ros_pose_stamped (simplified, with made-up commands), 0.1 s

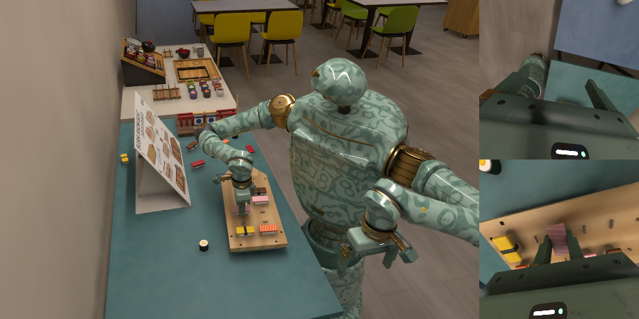R 368 -182 840, -2 0 -100, -59 -80 1, 28. L 439 305 1031, 0 0 -100, 87 -50 0, 110. Base. Camera 1033 485 1713, -57 -59 -57, -72 69 1
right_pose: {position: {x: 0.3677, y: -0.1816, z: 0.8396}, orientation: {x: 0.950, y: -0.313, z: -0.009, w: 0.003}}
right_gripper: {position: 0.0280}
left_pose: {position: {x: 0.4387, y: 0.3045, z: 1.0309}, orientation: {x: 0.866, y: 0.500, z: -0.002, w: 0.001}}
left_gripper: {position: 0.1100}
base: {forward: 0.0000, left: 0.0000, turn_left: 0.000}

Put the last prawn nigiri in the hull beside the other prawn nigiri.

right_pose: {position: {x: 0.3677, y: -0.1824, z: 0.8342}, orientation: {x: 0.950, y: -0.313, z: -0.009, w: 0.002}}
right_gripper: {position: 0.0222}
left_pose: {position: {x: 0.4390, y: 0.3044, z: 1.0308}, orientation: {x: 0.866, y: 0.499, z: -0.002, w: 0.001}}
base: {forward: 0.0000, left: -0.0001, turn_left: 0.000}
